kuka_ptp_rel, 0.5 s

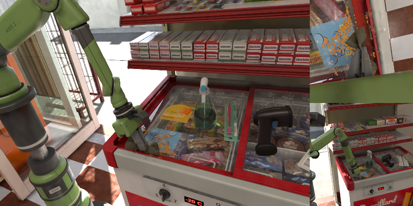R joints -5 59 106 55 -10 142, 471 11 3, 34 -9 -93, -15 -99 4, 5. Camera 707 -466 488, -30 80 -51, 95 28 -13

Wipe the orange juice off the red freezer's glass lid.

PTP_REL {A1 3.41, A2 2.14, A3 -7.74, A4 -6.29, A5 9.78, A6 -13.85}
GRIP(6.6)
